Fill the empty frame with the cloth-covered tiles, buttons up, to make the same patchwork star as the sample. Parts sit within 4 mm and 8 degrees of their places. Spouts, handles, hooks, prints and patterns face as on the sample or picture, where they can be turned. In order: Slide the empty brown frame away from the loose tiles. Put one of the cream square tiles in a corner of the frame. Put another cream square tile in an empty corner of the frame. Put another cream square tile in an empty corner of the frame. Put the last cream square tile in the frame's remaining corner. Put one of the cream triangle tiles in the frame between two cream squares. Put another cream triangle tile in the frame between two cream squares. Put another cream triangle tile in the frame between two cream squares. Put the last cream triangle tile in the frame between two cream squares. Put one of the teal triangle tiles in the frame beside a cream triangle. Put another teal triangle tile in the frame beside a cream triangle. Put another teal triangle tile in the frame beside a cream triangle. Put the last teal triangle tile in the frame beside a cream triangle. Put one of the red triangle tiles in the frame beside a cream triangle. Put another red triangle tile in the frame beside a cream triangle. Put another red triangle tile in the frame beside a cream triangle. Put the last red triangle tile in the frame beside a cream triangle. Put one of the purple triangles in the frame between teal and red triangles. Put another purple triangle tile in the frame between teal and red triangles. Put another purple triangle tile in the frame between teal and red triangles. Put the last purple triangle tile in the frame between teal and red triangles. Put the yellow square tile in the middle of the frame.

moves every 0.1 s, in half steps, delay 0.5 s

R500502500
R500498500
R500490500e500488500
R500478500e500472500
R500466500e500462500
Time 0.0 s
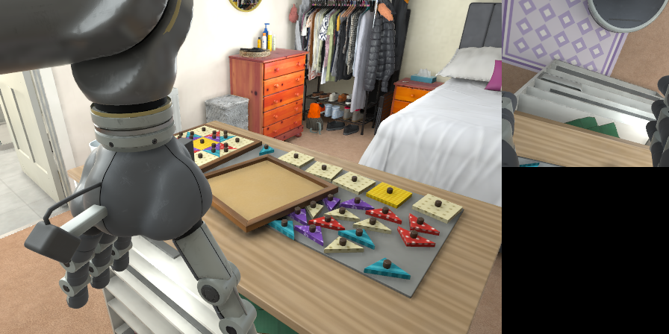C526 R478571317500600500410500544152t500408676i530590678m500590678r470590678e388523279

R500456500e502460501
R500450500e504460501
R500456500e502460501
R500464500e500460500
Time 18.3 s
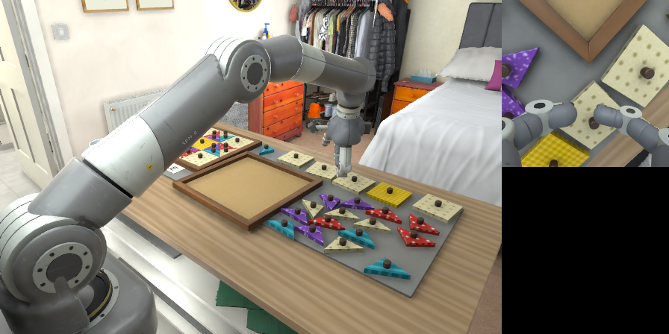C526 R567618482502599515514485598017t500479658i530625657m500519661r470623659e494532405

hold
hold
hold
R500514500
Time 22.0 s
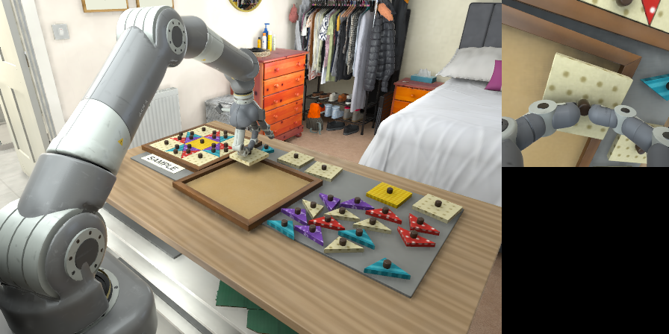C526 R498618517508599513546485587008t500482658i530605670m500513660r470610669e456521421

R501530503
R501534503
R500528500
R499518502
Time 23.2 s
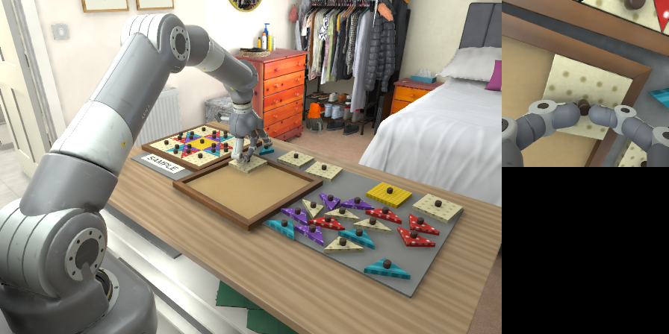C526 R498625519507599514546484588008t500482658i530605670m500513661r470610669e457524423

R500500500t500497500m500502500
R502486501498498499500t500496500m500504500r500499501
R509470499499494497500t500497500i500505497m500505500r500502498
R537466492499478496500i500511493r500508494
R568470484498462495500i500512492r500509493
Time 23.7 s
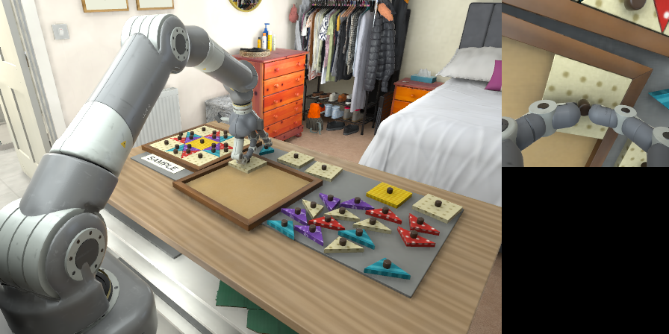C526 R498626519507599514546484588008t500482658i530605670m500514661r470611668e457524423

R590484482498452493500i500511493r500511491
R594498481498446493500i500508494m500500499
R590502482499444491500i500506495r500505496
R588502481501444492500i500503497r500505496
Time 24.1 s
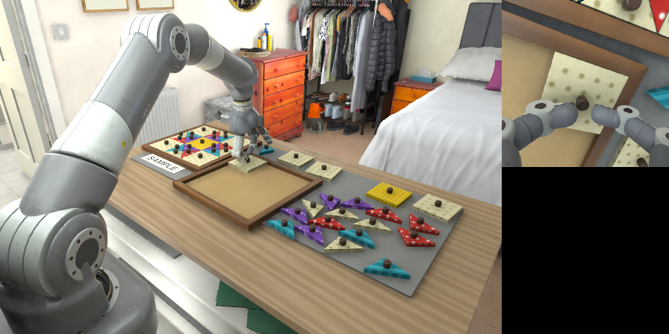C526 R499622519508599514543484589014t500479658i530606670m500517661r470610669e457523423

R588502481501444492500i500503497r500505496
R588502481502444490500i500503497
R589502484503444491500i500503497
R590502482505446491500i500503497r500501499
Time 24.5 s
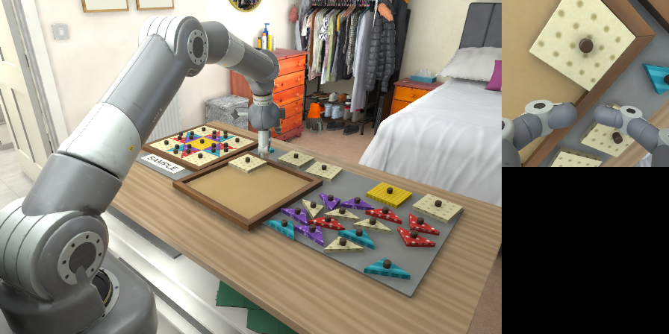C526 R519618515507599515504484599017t500479658i530621660m500519660r470620661e471526419

R590506480505450493500i500507494
R583510481504456495500
R560516488504468495500
R534518493503480497500
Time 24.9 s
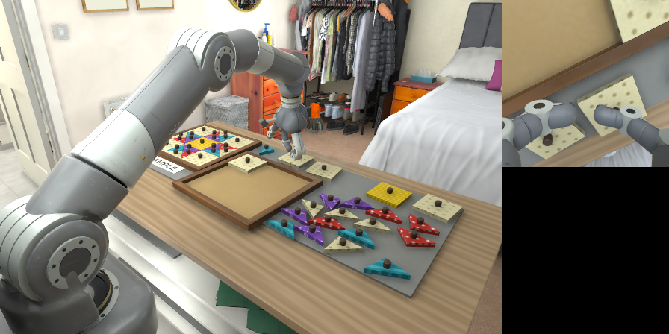C526 R538618511507598519460485591017t500479658i530618663m500519660r470624657e483532415

R511512498503490499500
hold
R500502500
hold
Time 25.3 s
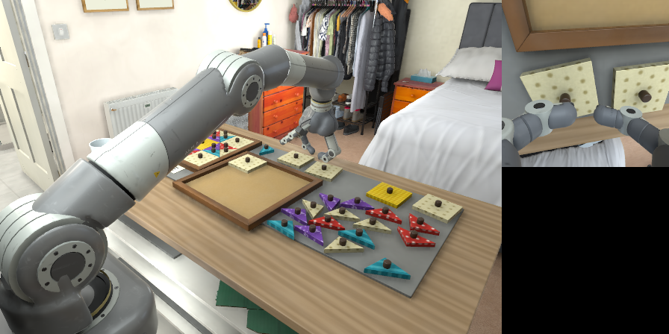C526 R557619506503597524430485570017t500479658i530623659m500519660r470625657e494544413

R500504500
R500514500
R500526500
R500530500
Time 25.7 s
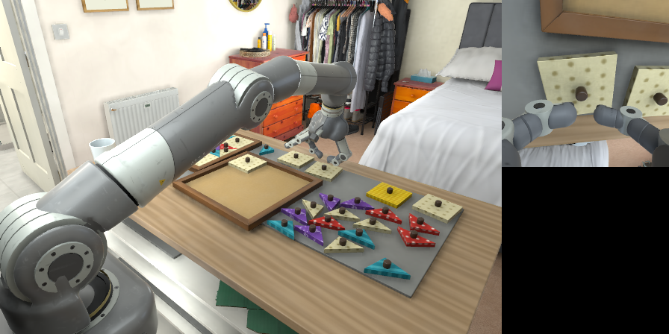C526 R560621506502597526425484565017t500479658i530625657m500519660r470625657e496546412

R500526500t500504500m500496500
R501516498t500505500m500495500
Rt500505500
R500502500t500504500m500495500
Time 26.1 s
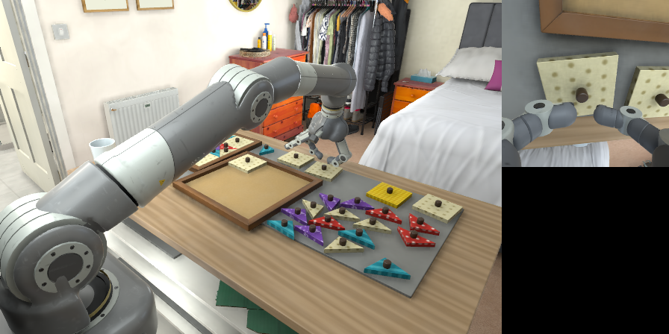C526 R560624506502597526426484565017t500479658i530625657m500519660r470625657e496547413

Rt500504500m500495500
Rt500500499i500499500m500498499r500499501
R500502500t500501498i500496504m500496497r500494505
R500490500500504500500i500494505r500493506
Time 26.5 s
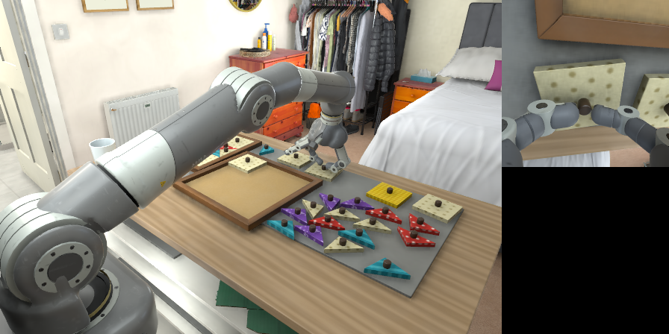C526 R560627506502597526426484565009t500483658i530625657m500515660r470625657e496548412

R498474499500510500500t500503498i500492506m500495497r500493506
R495466496500530500500i500492506m500495498r500492506
R491472495500550500500i500492506r500493505
R486476493500558500500i500492505
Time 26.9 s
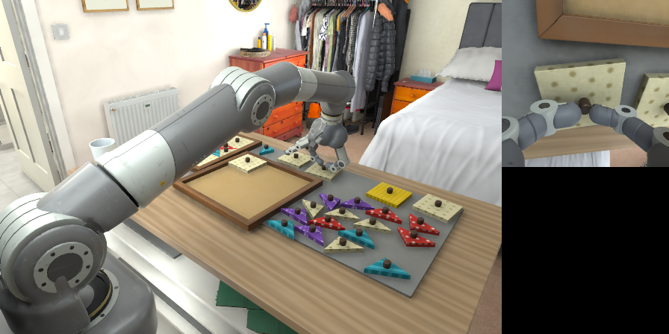C526 R560627506502597526426484565008t500483658i530623658m500514660r470623658e496548413

R481482489500560500500i500492505r500495504
R480486486500562500500r500495503
R480492486500562500500
R480494486498560499500i500498501r500500499
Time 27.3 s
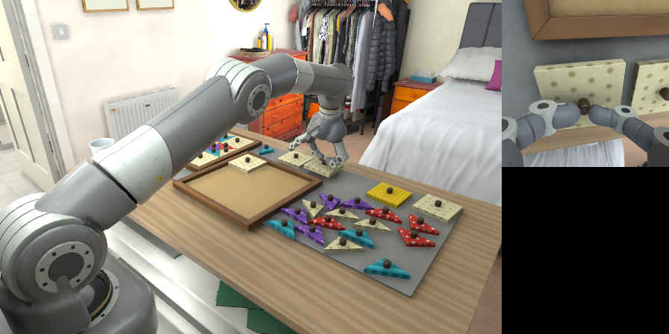C526 R559621505508597525442484580008t500482658i530614665m500514660r470614666e493540412

R480496486498560499500r500498501
R479498488500562500500
R481500489500562500500
R481500489498560499500
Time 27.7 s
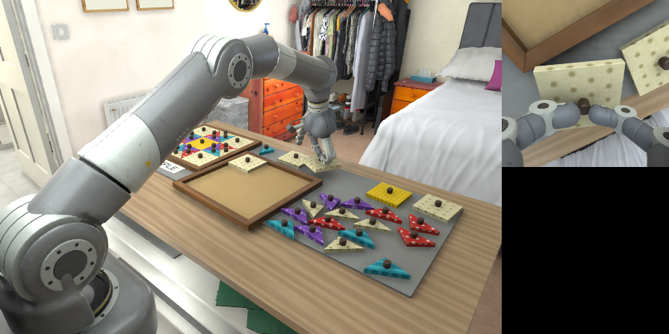C526 R556617503517597520479484596008t500482658i530607670m500514660r470609669e486532413

R481502487498560499500
R481502487500560500500
R481504487500560500500
R483504489500560500500
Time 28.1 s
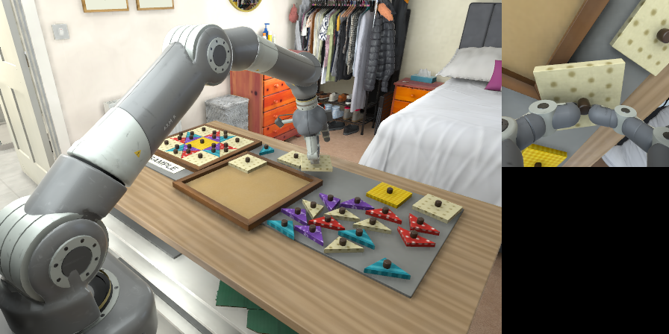C526 R551616500524597510526484595008t500482658i530605671m500514660r470607670e477528416

R483502489500562500500
R483502488499560502500
R481502487499560502500
R481502487498560499500
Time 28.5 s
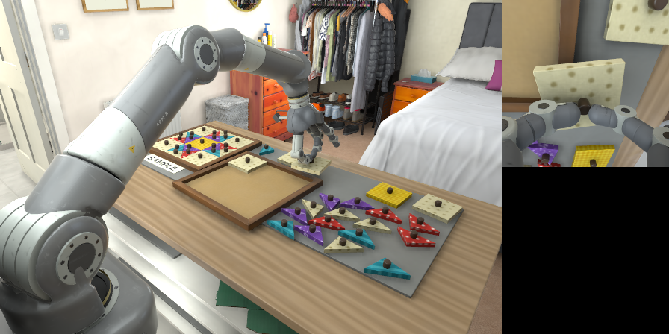C526 R547616497526597498566484573008t500482658i530605671m500514660r470606671e471530421

R481502487498560499500
R482504485500560500500
R483504483500560500500
R482502480499560502500
